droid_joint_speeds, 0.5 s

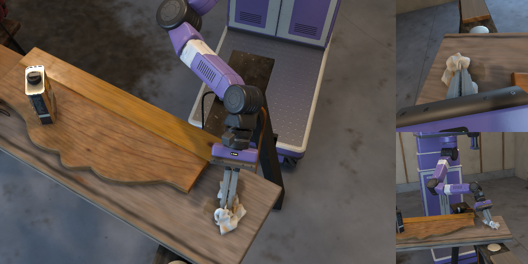R joints 43 59 -87 97 -158 63 53, 1004 70 816, 74 8 -67, 11 -99 0, 3. Torso joints 352. Camera 1563 176 1959, -54 -17 -83, -30 95 0

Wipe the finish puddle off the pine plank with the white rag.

[-0.13, 0.05, 0.07, -0.21, 0.06, -0.09, -0.05, 0.95, 0.000]
